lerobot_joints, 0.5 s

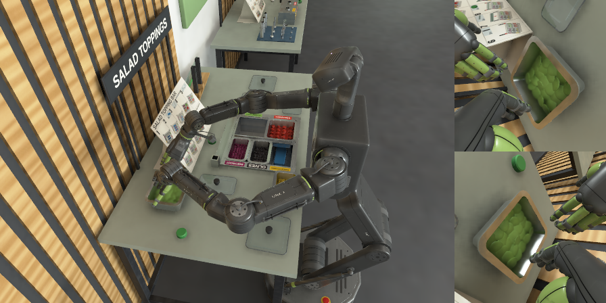R joints 80 0 -73 50 62 -61 -47, 671 37 989, 49 -31 -81, 16 95 -27, 96, tips 15 -11 124, 21 102 126, 4 104 125, -12 105 122, -28 103 103. L joints 80 38 -77 69 81 -58 -65, 668 243 986, 49 34 -80, -19 94 28, 96, tips 15 10 124, 21 -101 126, 4 -104 125, -13 -105 121, -28 -103 103. Torso joints 449. Base. Camera 155 1006 2019, 20 -70 -68, -97 -23 -5
{"right_j1.pos": 80.2, "right_j2.pos": 0.5, "right_j3.pos": -72.8, "right_j4.pos": 50.0, "right_j5.pos": 62.3, "right_j6.pos": -61.4, "right_j7.pos": -46.7, "right_grip.pos": 100, "right_thumb_x.pos": 15.1, "right_thumb_y.pos": -10.5, "right_thumb_z.pos": 123.5, "right_index_x.pos": 21.0, "right_index_y.pos": 101.7, "right_index_z.pos": 125.5, "right_middle_x.pos": 4.0, "right_middle_y.pos": 104.1, "right_middle_z.pos": 125.2, "right_ring_x.pos": -12.2, "right_ring_y.pos": 104.8, "right_ring_z.pos": 121.6, "right_little_x.pos": -27.7, "right_little_y.pos": 103.2, "right_little_z.pos": 102.9, "left_j1.pos": 80.3, "left_j2.pos": 38.4, "left_j3.pos": -77.2, "left_j4.pos": 69.0, "left_j5.pos": 80.9, "left_j6.pos": -57.7, "left_j7.pos": -64.6, "left_grip.pos": 100, "left_thumb_x.pos": 14.8, "left_thumb_y.pos": 10.0, "left_thumb_z.pos": 123.7, "left_index_x.pos": 20.8, "left_index_y.pos": -100.7, "left_index_z.pos": 125.8, "left_middle_x.pos": 4.1, "left_middle_y.pos": -104.4, "left_middle_z.pos": 125.3, "left_ring_x.pos": -12.8, "left_ring_y.pos": -104.8, "left_ring_z.pos": 121.3, "left_little_x.pos": -28.0, "left_little_y.pos": -103.1, "left_little_z.pos": 103.0, "t1.pos": 449.4, "forward.pos": 0.0, "left.pos": 0.0, "turn_left.pos": 0.0}

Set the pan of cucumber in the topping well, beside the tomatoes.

{"right_j1.pos": 76.5, "right_j2.pos": 0.4, "right_j3.pos": -73.8, "right_j4.pos": 48.7, "right_j5.pos": 60.3, "right_j6.pos": -57.3, "right_j7.pos": -47.8, "right_grip.pos": 87, "right_thumb_x.pos": 15.3, "right_thumb_y.pos": -1.3, "right_thumb_z.pos": 124.5, "right_index_x.pos": 20.9, "right_index_y.pos": 94.6, "right_index_z.pos": 125.1, "right_middle_x.pos": 4.1, "right_middle_y.pos": 95.5, "right_middle_z.pos": 125.1, "right_ring_x.pos": -12.2, "right_ring_y.pos": 95.1, "right_ring_z.pos": 121.7, "right_little_x.pos": -27.7, "right_little_y.pos": 96.2, "right_little_z.pos": 106.6, "left_j1.pos": 77.8, "left_j2.pos": 37.5, "left_j3.pos": -79.5, "left_j4.pos": 68.1, "left_j5.pos": 80.5, "left_j6.pos": -53.3, "left_j7.pos": -64.9, "left_grip.pos": 86, "left_thumb_x.pos": 14.9, "left_thumb_y.pos": 0.8, "left_thumb_z.pos": 124.6, "left_index_x.pos": 20.7, "left_index_y.pos": -94.5, "left_index_z.pos": 125.3, "left_middle_x.pos": 4.1, "left_middle_y.pos": -94.0, "left_middle_z.pos": 125.3, "left_ring_x.pos": -12.8, "left_ring_y.pos": -95.3, "left_ring_z.pos": 121.3, "left_little_x.pos": -28.0, "left_little_y.pos": -99.1, "left_little_z.pos": 105.0, "t1.pos": 448.4, "forward.pos": 0.0, "left.pos": -0.1, "turn_left.pos": 0.0}
